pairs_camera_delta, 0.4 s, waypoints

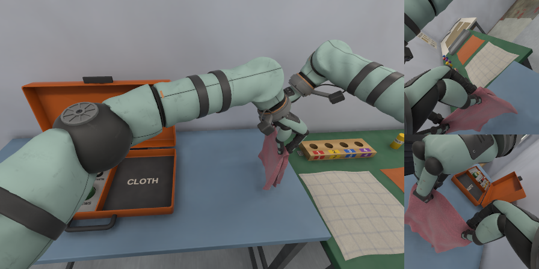R 195 -24 538, -1 77 64, -100 4 -6, 0, tips 12 30 105, 18 42 105, 3 43 105. L 202 40 461, -1 77 64, -100 3 -5, 0, tips 12 -31 105, 18 -42 106, 3 -43 106. Base. Camera 492, 1 -77 -64

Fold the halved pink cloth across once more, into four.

R: position x=+0 y=+0 z=+0 thumb thumb_x=+6 thumb_y=+36 thumb_z=-21 index index_x=-3 index_y=-25 index_z=-15 middle middle_x=+2 middle_y=-12 middle_z=-7 | L: position x=+0 y=+0 z=+0 thumb thumb_x=+6 thumb_y=-38 thumb_z=-22 index index_x=-4 index_y=+25 index_z=-14 middle middle_x=+2 middle_y=+13 middle_z=-8 | base forward=+0 left=+0 turn_left=+0.0
